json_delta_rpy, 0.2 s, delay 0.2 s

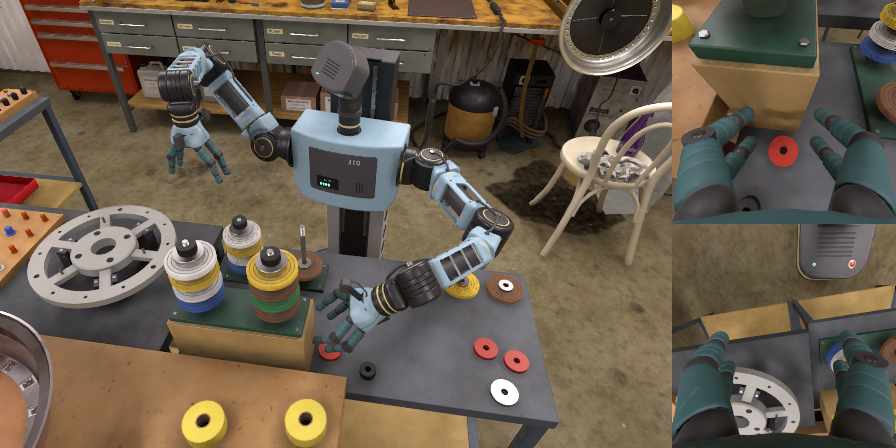R 329 -315 985, 0 0 -100, 0 100 0, 112, tips 19 -66 131, 19 66 131, -19 66 131, -19 -66 131. L 603 109 870, 19 -74 -64, -97 -25 0, 61, tips 19 39 131, 19 -39 131, -19 -39 131, -19 39 131. Base. Camera 1088 274 1610, -71 -21 -67, -29 96 1

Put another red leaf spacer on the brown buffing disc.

{"left": {"position": {"x": 0.0, "y": 0.0, "z": -2.3}}}
